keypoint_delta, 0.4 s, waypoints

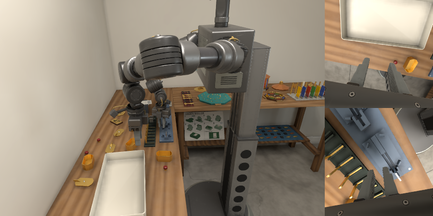R -32 678 1146, 0 100 0, 93 0 -36, 18. L -118 478 704, -1 100 0, 1 0 100, 40. Base. Camera 762, -2 43 90, 100 4 0

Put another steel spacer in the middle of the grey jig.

R452500593517500519484500480 L500500500
